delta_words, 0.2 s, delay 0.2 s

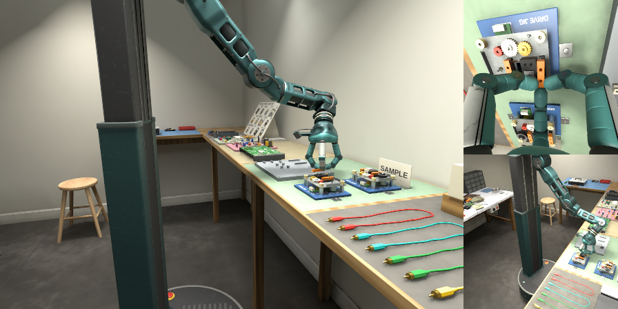R 299 236 852, -1 98 -18, 38 17 91, 7, tips 0 -13 137, 12 7 137, -7 4 135. Base. Camera 277, 0 20 98, 100 2 0

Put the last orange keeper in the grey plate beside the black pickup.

R down 4 away 3 tipnear 1 ccw 6 tipleft 1 close 7t500507495i493495495m501501500 B500500500
